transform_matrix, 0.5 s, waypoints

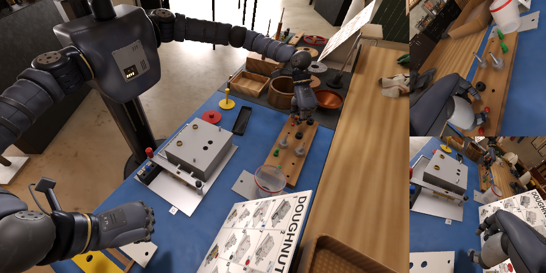R 543 -371 167, 0 0 -100, 34 94 0, 18, tips 15 24 124, 15 70 125, 6 44 74, -10 40 66, -21 38 59. L 688 293 67, 0 0 -100, -75 67 0, 14, tips 15 -27 124, 15 -68 126, 6 -43 74, -10 -40 66, -21 -39 60. Base. Camera 762 -371 625, -43 50 -75, 80 60 -5
right matrix: -0.939 0.343 -0.002 0.543 0.343 0.939 0.003 -0.371 0.003 0.002 -1.000 0.167; gripper: 0.018; thumb: 0.015 0.024 0.124; index: 0.015 0.070 0.125; middle: 0.006 0.044 0.074; ring: -0.010 0.040 0.066; little: -0.021 0.038 0.059
left matrix: -0.667 -0.745 0.004 0.688 -0.745 0.667 -0.002 0.293 -0.001 -0.004 -1.000 0.067; gripper: 0.014; thumb: 0.015 -0.027 0.124; index: 0.015 -0.068 0.126; middle: 0.006 -0.043 0.074; ring: -0.010 -0.040 0.066; little: -0.021 -0.039 0.060
base: 0.000 0.000 0.000

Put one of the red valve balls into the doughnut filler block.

right gripper: 0.019; thumb: 0.015 0.023 0.124; ring: -0.010 0.040 0.065; little: -0.021 0.039 0.059
left matrix: -0.667 -0.745 0.004 0.687 -0.745 0.667 -0.001 0.297 -0.002 -0.004 -1.000 0.044; index: 0.016 -0.067 0.125
